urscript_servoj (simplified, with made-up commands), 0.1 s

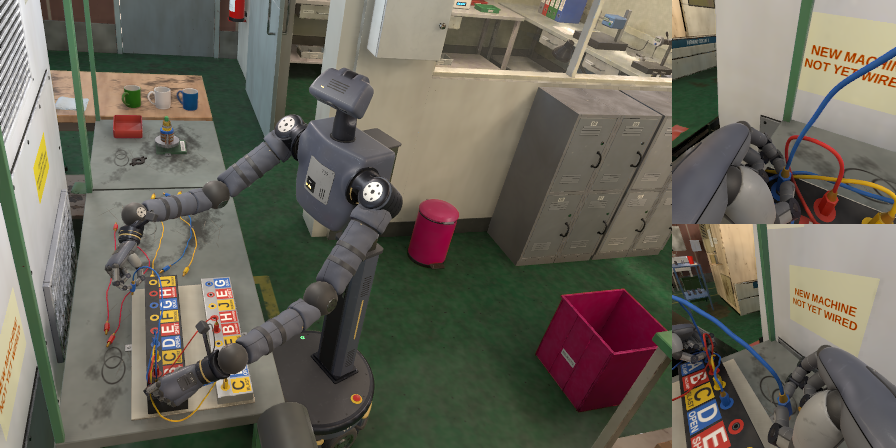R joints 50 8 -24 57 63 -58 3, 706 -24 153, -10 64 -76, 95 29 12, 2, tips 18 33 107, 19 57 108, 7 45 62, -10 44 56, -22 42 50. L joints 43 13 2 47 51 -45 2, 761 248 69, 27 -66 -70, -95 -29 -9, 2, tips 19 -34 107, 19 -57 109, 7 -45 63, -10 -43 56, -22 -41 51. Torso joints 780. Base. Camera 1097 1164 1237, -57 -61 -55, -79 60 14
right: servoj([0.8795, 0.1450, -0.4210, 0.9947, 1.1006, -1.0137, 0.0452])
right: rq_move(249)
right: set_thumb([0.018, 0.033, 0.107])
right: set_index([0.019, 0.057, 0.108])
right: set_middle([0.007, 0.045, 0.062])
right: set_ring([-0.010, 0.044, 0.056])
right: set_little([-0.022, 0.042, 0.050])
left: servoj([0.7496, 0.2229, 0.0393, 0.8145, 0.8941, -0.7899, 0.0384])
left: rq_move(249)
left: set_thumb([0.019, -0.034, 0.107])
left: set_index([0.019, -0.057, 0.109])
left: set_middle([0.007, -0.045, 0.063])
left: set_ring([-0.010, -0.043, 0.056])
left: set_little([-0.022, -0.041, 0.051])
set_torso([0.780])
set_base([0.000, 0.000, 0.0000])

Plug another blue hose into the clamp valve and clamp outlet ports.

right: servoj([0.8846, 0.1417, -0.4211, 0.9831, 1.1021, -1.0124, 0.0401])
right: rq_move(255)
right: set_thumb([0.019, 0.045, 0.101])
right: set_index([0.020, 0.046, 0.101])
left: servoj([0.7597, 0.2194, 0.0408, 0.7747, 0.9041, -0.7786, 0.0150])
left: rq_move(255)
left: set_thumb([0.021, -0.059, 0.089])
left: set_index([0.024, -0.033, 0.090])
left: set_little([-0.021, -0.041, 0.052])
set_base([0.000, 0.000, -0.0001])
